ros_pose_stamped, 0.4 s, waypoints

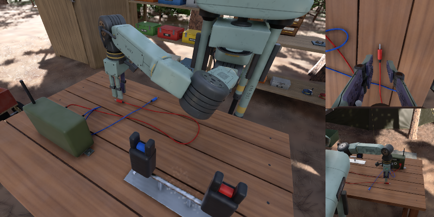R 453 -394 62, 0 -4 -100, -100 1 0, 30. Base. Camera 915 -39 434, -73 -26 -63, -36 93 4
pose: {position: {x: 0.4528, y: -0.3944, z: 0.0616}, orientation: {x: 0.703, y: -0.711, z: 0.012, w: 0.013}}
gripper: {position: 0.0297}
base: {forward: 0.0000, left: 0.0000, turn_left: 0.000}

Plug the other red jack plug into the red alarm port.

pose: {position: {x: 0.4521, y: -0.3959, z: 0.0193}, orientation: {x: 0.700, y: -0.714, z: 0.012, w: 0.013}}
